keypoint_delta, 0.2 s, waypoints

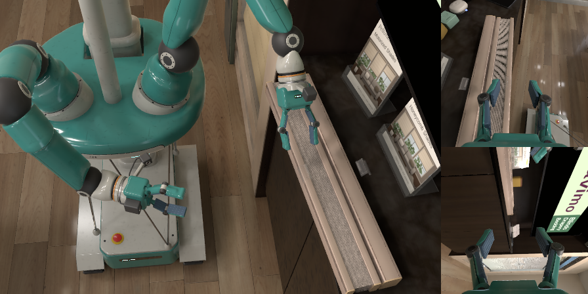R -64 1045 545, 97 0 -23, 0 -100 0, 80. L 210 962 666, 17 71 -68, -97 0 -24, 56. Camera 2004, 2 83 56, 100 -2 0

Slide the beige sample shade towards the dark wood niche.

done
